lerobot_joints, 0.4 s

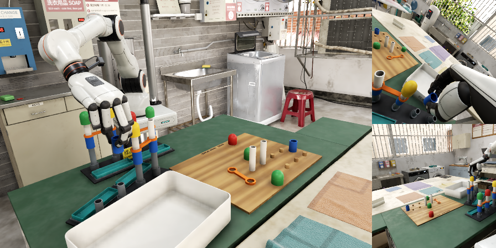R joints 35 36 66 20 73 -94, 717 -287 1035, 5 4 -100, 91 42 6, 21, tips 21 44 176, 34 86 178, 8 87 178, -15 61 80, -31 59 72. Torso joints 478. Base. Camera 1417 -451 1317, -82 46 -34, 50 86 -6
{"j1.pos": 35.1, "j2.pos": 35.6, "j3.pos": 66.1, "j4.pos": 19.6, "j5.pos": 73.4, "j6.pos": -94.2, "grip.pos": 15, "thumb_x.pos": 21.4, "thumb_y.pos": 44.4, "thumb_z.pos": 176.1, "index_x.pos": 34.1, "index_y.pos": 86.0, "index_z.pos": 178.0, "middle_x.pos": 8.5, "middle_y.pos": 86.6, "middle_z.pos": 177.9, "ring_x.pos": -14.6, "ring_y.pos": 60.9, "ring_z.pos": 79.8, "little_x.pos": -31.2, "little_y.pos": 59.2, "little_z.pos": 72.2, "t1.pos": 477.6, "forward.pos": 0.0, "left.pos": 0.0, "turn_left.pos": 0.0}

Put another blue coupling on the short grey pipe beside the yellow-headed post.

{"j1.pos": 35.7, "j2.pos": 38.6, "j3.pos": 70.6, "j4.pos": 25.0, "j5.pos": 66.4, "j6.pos": -98.3, "grip.pos": 4, "thumb_x.pos": 21.4, "thumb_y.pos": 52.8, "thumb_z.pos": 174.0, "index_x.pos": 33.2, "index_y.pos": 81.6, "index_z.pos": 176.7, "middle_x.pos": 9.1, "middle_y.pos": 81.6, "middle_z.pos": 176.1, "ring_x.pos": -14.1, "ring_y.pos": 60.5, "ring_z.pos": 80.2, "little_x.pos": -30.6, "little_y.pos": 59.1, "little_z.pos": 72.1, "t1.pos": 477.7, "forward.pos": -0.1, "left.pos": 0.1, "turn_left.pos": 0.0}
